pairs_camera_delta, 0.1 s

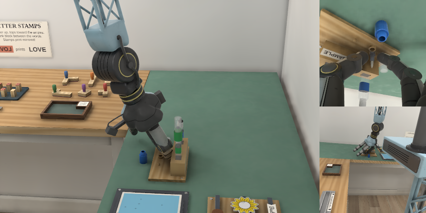R 8 109 1149, 39 75 54, -42 -38 83, 16, tips 0 -21 176, 30 125 157, 0 19 178, -30 125 157. Camera 630, -3 -90 -43

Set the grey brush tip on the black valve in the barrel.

position x=+0 y=+0 z=+0 grip=+1 thumb thumb_x=+0 thumb_y=+0 thumb_z=-1 index index_x=+0 index_y=+0 index_z=+1 middle middle_x=+0 middle_y=+0 middle_z=+0 ring ring_x=+0 ring_y=+0 ring_z=+0
